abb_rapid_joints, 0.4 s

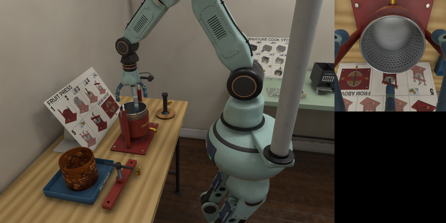R joints 23 24 110 2 43 -70, 428 -182 1007, 1 0 -100, 70 72 0, 133, tips 0 -75 147, 65 37 147, -65 38 147. Torso joints 322. Base. Camera 291 763 1506, -2 -86 -51, -100 3 -2
MoveAbsJ [23.1,23.7,109.8,2.2,42.6,-70.5], vmax, fine, tool0;
g_MoveTo 133.4;
Set_thumb [0.0,-74.6,147.1];
Set_index [64.8,37.0,147.1];
Set_middle [-64.9,37.6,147.1];
Set_torso [321.9];
Set_base [0.0,0.0,0.0];

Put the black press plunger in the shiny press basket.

MoveAbsJ [31.5,17.4,108.7,2.6,50.5,-78.9], vmax, fine, tool0;
g_MoveTo 103.2;
Set_thumb [0.0,-63.3,146.9];
Set_index [48.9,28.0,146.7];
Set_middle [-49.0,28.1,146.7];
Set_base [-0.1,0.1,0.0];
